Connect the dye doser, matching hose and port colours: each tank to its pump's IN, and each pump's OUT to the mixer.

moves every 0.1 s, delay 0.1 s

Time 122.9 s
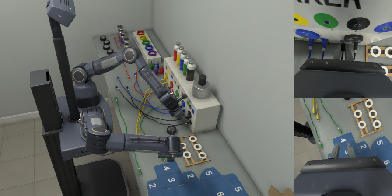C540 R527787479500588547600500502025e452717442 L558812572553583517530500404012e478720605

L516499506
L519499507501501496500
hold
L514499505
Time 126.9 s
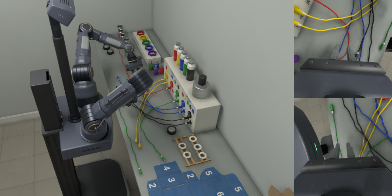C540 R465805594484592537598509520022e493698514 L482807665526587458417498445024e395727690

R474508546499498498500e492506559 L470506544503516499500
R474508547500498498500e488508558 L470507544502516500500
R474509547501498498500 L472508540502515501500
R477509544505498497500 L479510528501510500500
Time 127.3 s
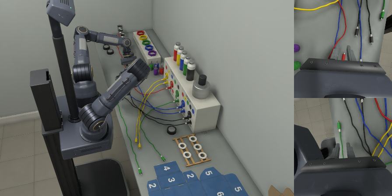C540 R454809615485593535597508523022e490701540 L469810684516588455406500466024e388734691

R479509540509498496500 L487509517501507500500
R486508527509499497500 L494505506
R492507515507499498500 L498501501
R497504505
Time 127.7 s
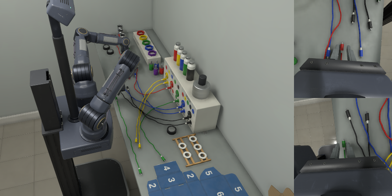C540 R446813630488589543597501525022e477700559 L464814690512588454403500474024e387737692

hold
hold
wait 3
R499500498 L500499498
R500500497 L500499497
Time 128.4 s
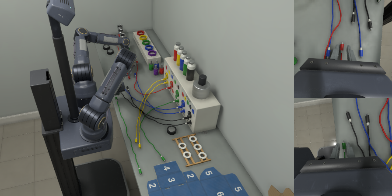C540 R446814631488588545597500526022e472699562 L464814690512588455403500474024e387737692

hold
hold
hold
R499510499500501500500
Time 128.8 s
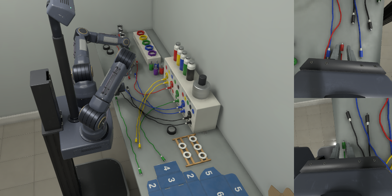C540 R446814630488588545597500526022e472699562 L465814690512588455403500474024e387737692

R500521498
R500522498
R501517499501501500500
R501510500
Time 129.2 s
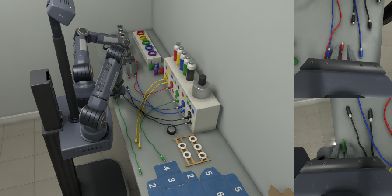C540 R446821630488589545597500525022e457698571 L464814690512588455403500474024e387737692

R501504499
R500501499
R499501499
hold
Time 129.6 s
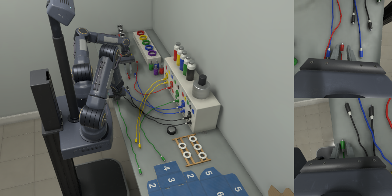C540 R447823630488588546597500524022e450698574 L465814690512588455403500474024e387737692

hold
hold
R499500499500500500479
hold
hold
